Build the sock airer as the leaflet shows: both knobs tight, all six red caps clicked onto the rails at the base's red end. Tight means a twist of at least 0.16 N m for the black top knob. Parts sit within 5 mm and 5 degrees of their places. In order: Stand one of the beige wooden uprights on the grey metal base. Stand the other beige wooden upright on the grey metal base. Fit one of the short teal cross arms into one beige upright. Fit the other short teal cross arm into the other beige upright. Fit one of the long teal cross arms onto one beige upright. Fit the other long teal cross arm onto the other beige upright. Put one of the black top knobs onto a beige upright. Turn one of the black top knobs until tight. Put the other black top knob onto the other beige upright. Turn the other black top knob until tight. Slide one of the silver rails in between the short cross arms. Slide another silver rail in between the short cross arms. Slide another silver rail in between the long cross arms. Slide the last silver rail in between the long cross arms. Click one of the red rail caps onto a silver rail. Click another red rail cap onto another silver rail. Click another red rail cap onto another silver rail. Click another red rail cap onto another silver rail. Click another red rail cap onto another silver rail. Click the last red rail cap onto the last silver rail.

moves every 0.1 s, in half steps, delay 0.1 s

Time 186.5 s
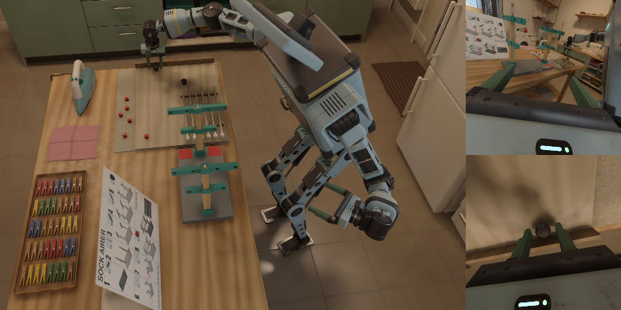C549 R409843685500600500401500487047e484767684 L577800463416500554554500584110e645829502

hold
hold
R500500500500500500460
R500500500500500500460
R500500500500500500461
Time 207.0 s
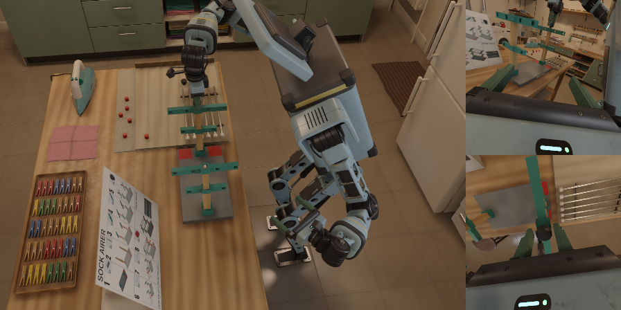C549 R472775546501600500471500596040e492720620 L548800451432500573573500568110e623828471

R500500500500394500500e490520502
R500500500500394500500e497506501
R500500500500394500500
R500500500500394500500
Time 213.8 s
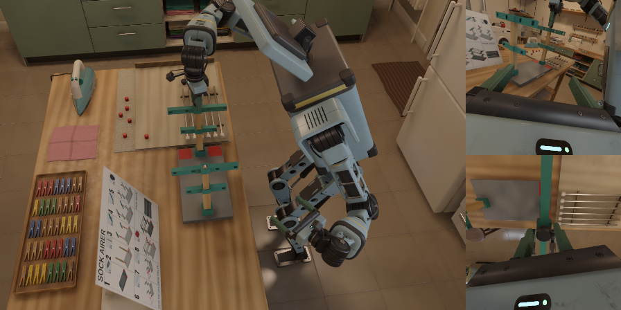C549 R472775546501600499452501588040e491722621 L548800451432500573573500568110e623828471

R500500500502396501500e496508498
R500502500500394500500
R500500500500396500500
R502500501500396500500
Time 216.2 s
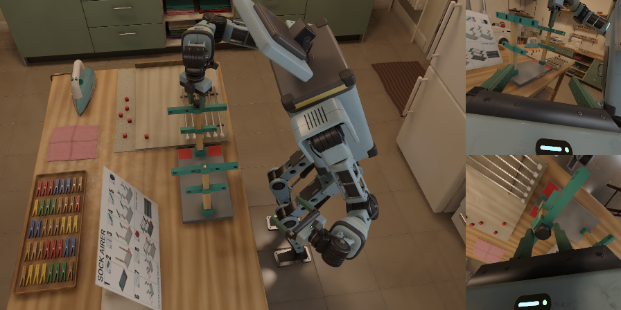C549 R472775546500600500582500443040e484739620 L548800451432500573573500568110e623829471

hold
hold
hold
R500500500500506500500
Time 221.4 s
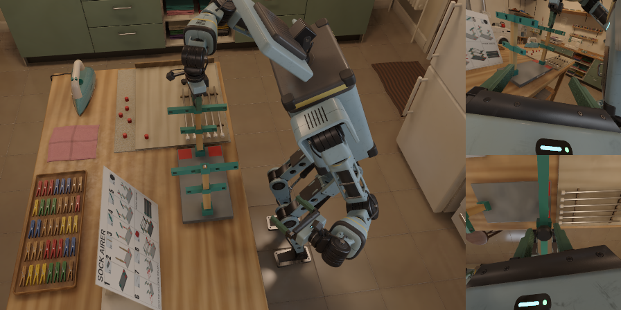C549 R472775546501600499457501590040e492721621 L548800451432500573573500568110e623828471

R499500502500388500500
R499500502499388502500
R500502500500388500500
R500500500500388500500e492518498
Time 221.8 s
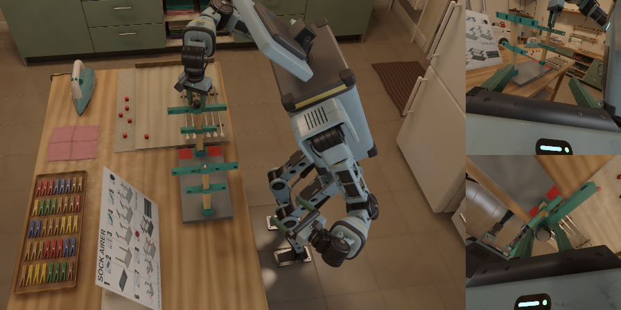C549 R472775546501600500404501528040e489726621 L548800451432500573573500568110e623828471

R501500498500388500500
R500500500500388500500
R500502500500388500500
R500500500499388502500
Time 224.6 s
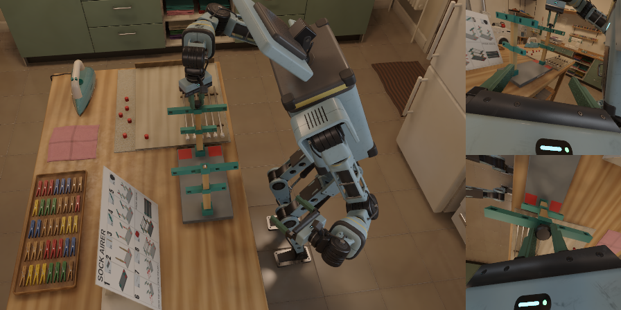C549 R472776546500600501415501448029e487731621 L548800451432500573573500568110e623828471

R500500500500604500500e509478500
R500500500500606500500
R501500498500606500500
R500500500500604500500
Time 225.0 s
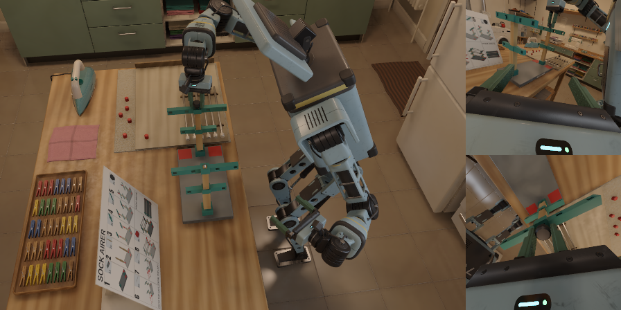C549 R472776546500600500403500523029e489727621 L548800451432500573573500568110e623828471

R498500499498606499500e513474501
R500500500498606499500
R501500498498606499500
R501500498500604500500
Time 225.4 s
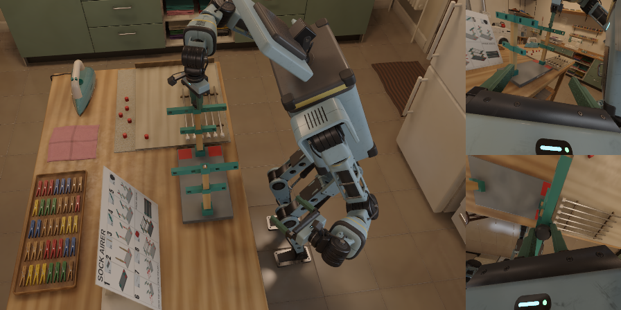C549 R472776546500600500447500585029e491722621 L548800451432500573573500568110e623828471

R501500498498606499500
R500500500498602499500
R500500500497586501500e515474496
R499500497498564499500
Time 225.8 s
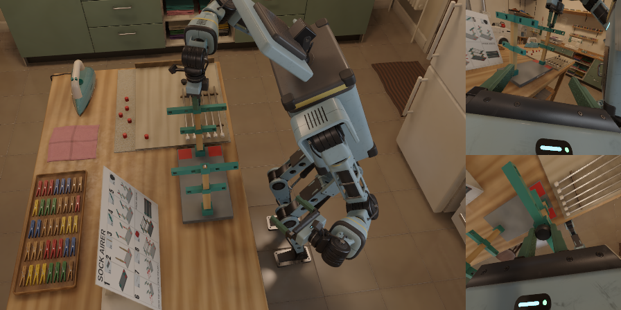C549 R472776546500600500520500598029e494718620 L548800451432500573573500568110e623828471

R499500497498554499500
R498500499499550502500
R498500499499534502500
hold
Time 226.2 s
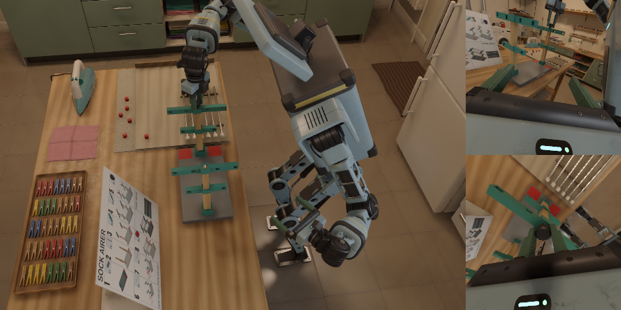C549 R472776546500600500555500584029e496714619 L548800451432500573573500568110e623828471

hold
R500500500498496499500
R500500500498492499500
hold
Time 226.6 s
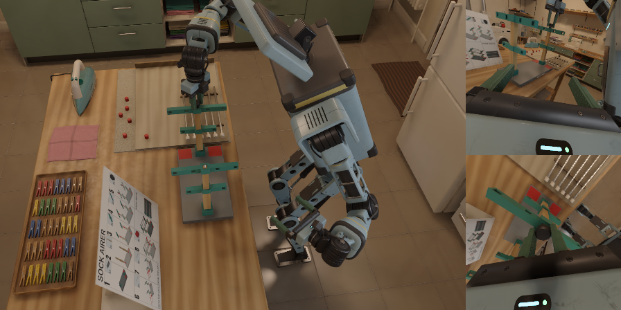C549 R472776546500600500556500583029e496714619 L548800451432500573573500568110e623828471

R500500500500496500500
hold
hold
R500500500500500500518
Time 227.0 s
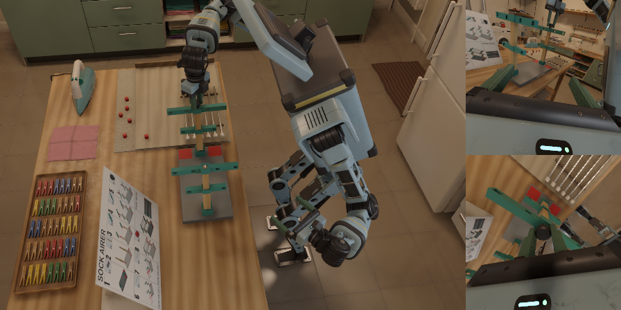C549 R472776546500600500553500585029e496714619 L548800451432500573573500568110e623828471

hold
hold
hold
R500496500
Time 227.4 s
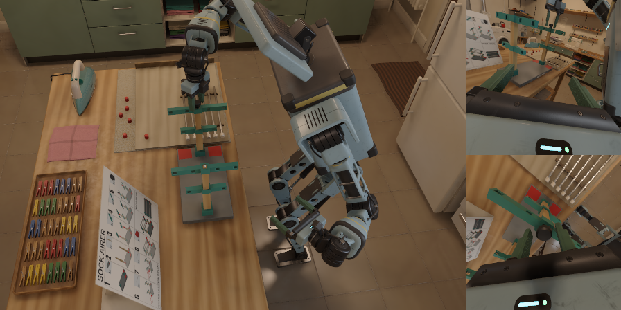C549 R472776546500600500553500585047e496714619 L548800451432500573573500568110e623828471

R500474500
R497452505500498500500
R494440532500490500500
R486438564500482500500
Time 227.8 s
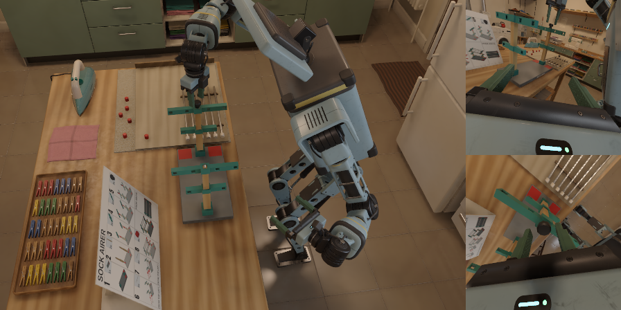C549 R471769547500600500552500585047e497712619 L548800451432500573573500568110e623828471

R480450592500474500500
R476468608500468500500
R476492614500464500500e510514597
R476512614500464500500e511522595
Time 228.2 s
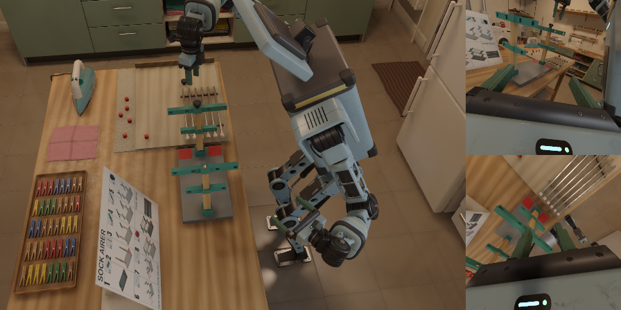C549 R467760567500600499533501594047e499711635 L548800451432500573573500568110e623828471

R475532612500466500500
R475548607500468500500
R477558602502470501500
R480564596502470501500
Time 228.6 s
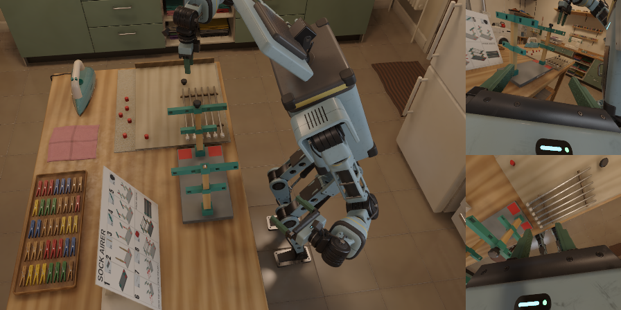C549 R462767591500600499509501600047e501719655 L548800451432500573573500568110e623828471

R480570592500472500500
R479574589500472500500e521546560
R479576587502474501500
R482576586502474501500
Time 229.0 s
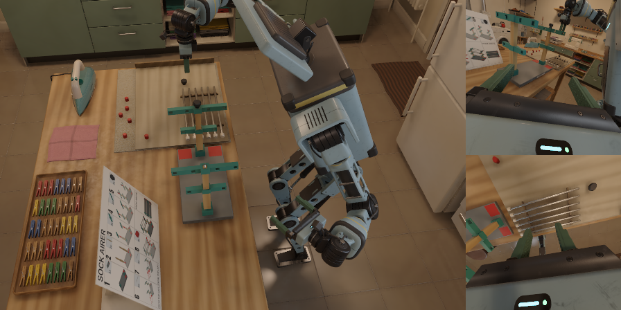C549 R457783611500600499487501599047e505730670 L548800451432500573573500568110e623828471

R481578588500472500500
R480580590500472500500
R480578590502474501500
R479576587502474501500e523534531
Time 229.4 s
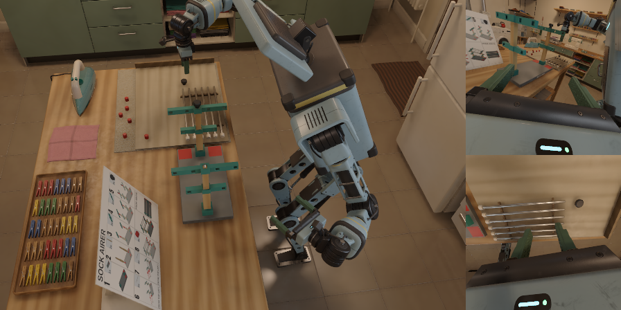C549 R453800630500600499467501595047e510741681 L548800451432500573573500568110e623828471

R479576587500474500500
R480576586500474500500
R483576585500474500500
R483566574499476502500
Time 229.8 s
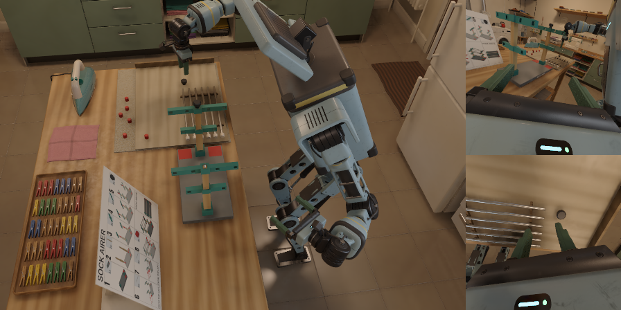C549 R449816648501600499450501586047e514749687 L548800451432500573573500568110e623828471

R488550559501482503500
R490532540502488501500
R495516520
hold
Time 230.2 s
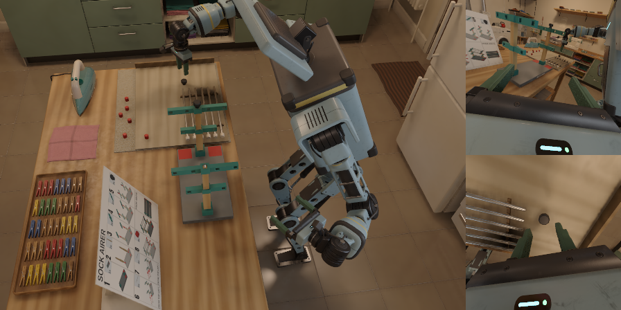C549 R446826660501600500440501580047e516754689 L548800451432500573573500568110e623828471

R500500500
hold
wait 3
R500522500
R502544501
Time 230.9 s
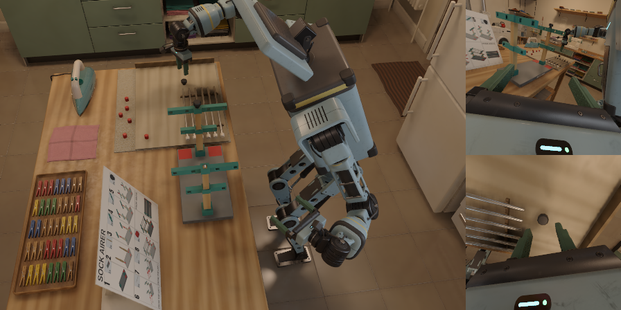C549 R446826660500600500440500580047e516754689 L548800451432500573573500568110e623828471

R504562502e490510493
R502564501e490512493
R503556499
R504544500502498501500
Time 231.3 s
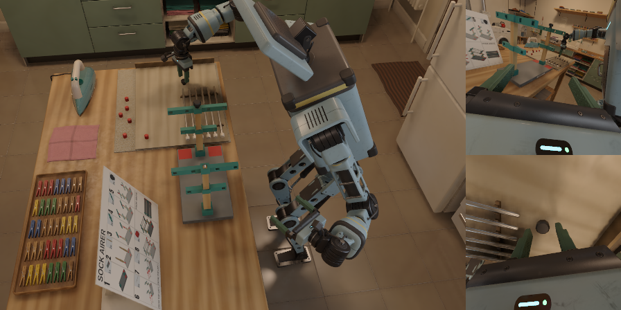C549 R447839660501600500440501580047e514756688 L548801451432500573573500568110e623828471

R500520500
hold
hold
hold
R500500500500500500460
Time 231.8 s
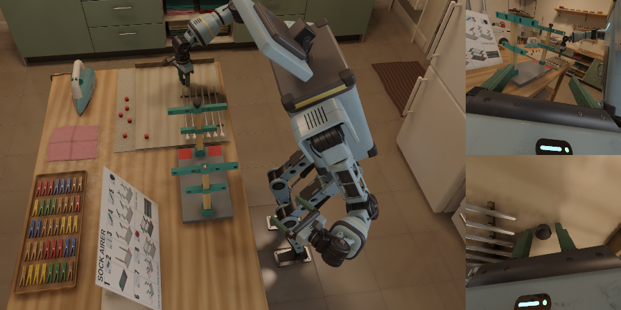C549 R447844660500600500439500579047e513759687 L548800451432500573573500568110e623828471

R500500500500500500460
R500500500500500500462
hold
hold
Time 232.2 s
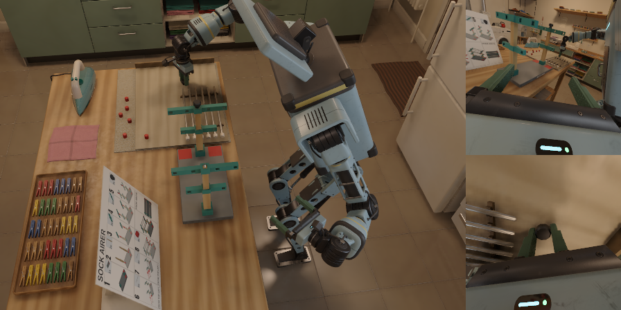C549 R447844660500600500439500579029e513759687 L548800451432500573573500568110e623828471

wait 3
R500474500
R502444496500496500500
R506418483498482499500
R510408469498464499500
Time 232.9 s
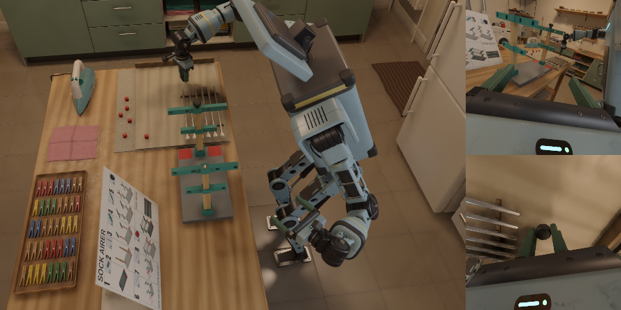C549 R447836659500600500437500578029e515757688 L548800451432500573573500568110e623828471

R515418458500450500500
R518434451500440500500e500474500
R518440447501436498500e496474494
R518440447501434498500e492476490
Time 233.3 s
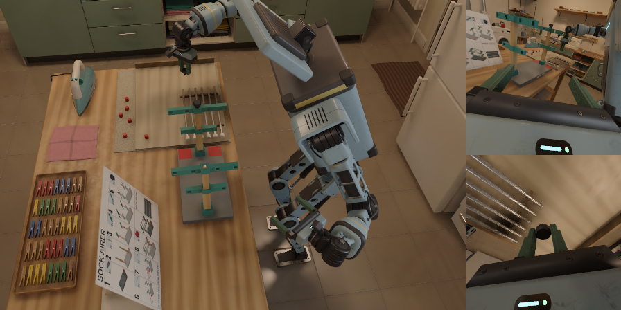C549 R451819650500600500412500547029e517752689 L548800451432500573573500568110e623828471

R518442447500436500500e492478490
R518442447500436500500
R520442447500436500500
R520442447500436500500
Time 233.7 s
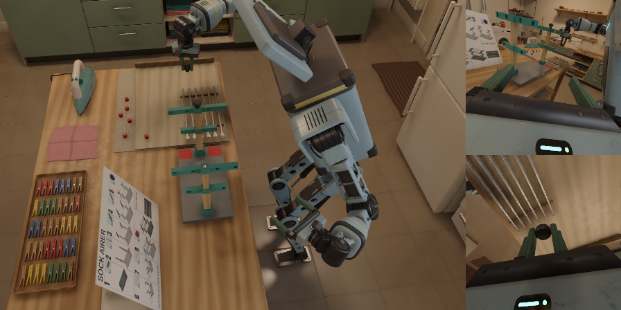C549 R455806639500600500400500501029e515747687 L548800451432500573573500568110e624829471

R518442447500436500500
R518442447501436498500e485470480
R518442447501434498500e484468477
R519442449500436500500e484474477
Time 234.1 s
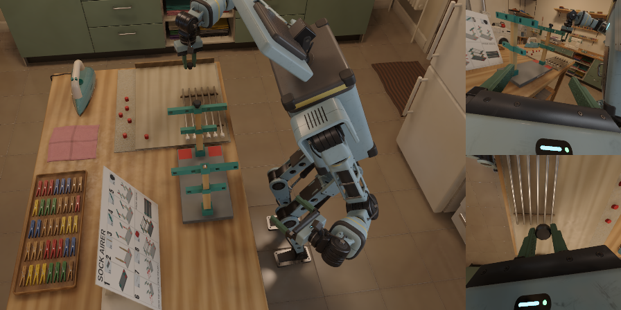C549 R459793627500600501411500454029e513742684 L548800451432500573573500568110e623828471

R520442447498436499500e485472475
R518440447500436500500
R518442447500436500500
R518442447500436500500
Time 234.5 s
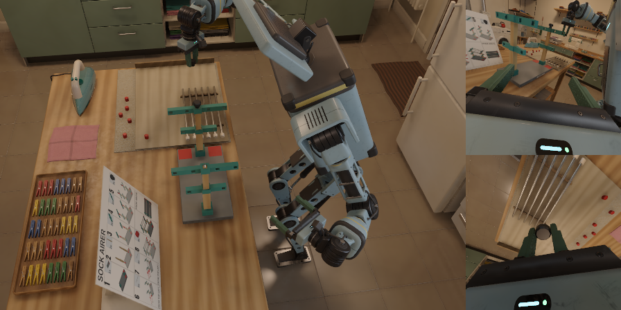C549 R463781616500600500443500418029e509735678 L548800451432500573573500568110e623828471

R519442449500436500500
R519442449500436500500
R518442447500436500500e484468459
R518444447501436498500e484468458
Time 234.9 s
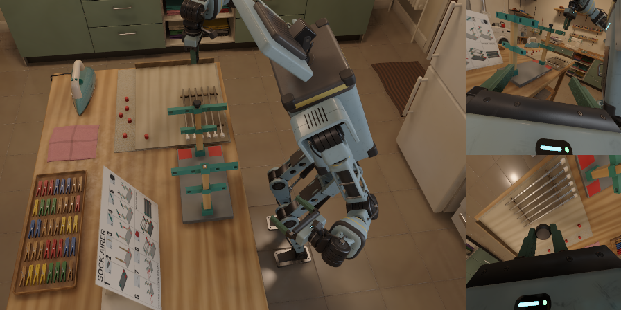C549 R467768605500600500488500401029e505730672 L548800451432500573573500568110e623828471

R518446451500438500500e486470458
R516450457500444500500
R511460466500458500500
R509474476500472500500
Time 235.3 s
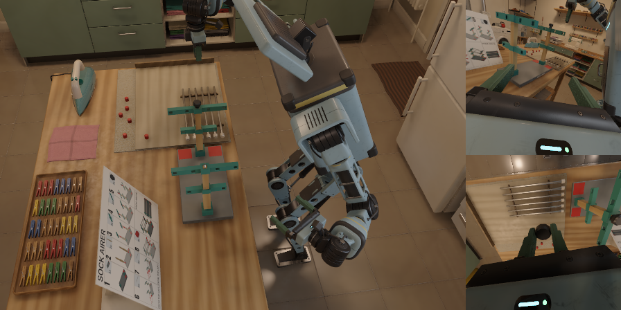C549 R471757594500600500531500405029e502724663 L548800451432500573573500568110e623828471

R506488487500484500500
R502496496
hold
hold
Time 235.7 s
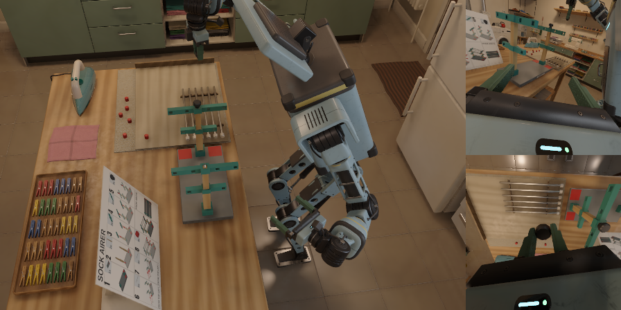C549 R472754592500600500541500409029e501723660 L548800451432500573573500568110e623828471

hold
B501503505
B501509515
B502515525
B503521535
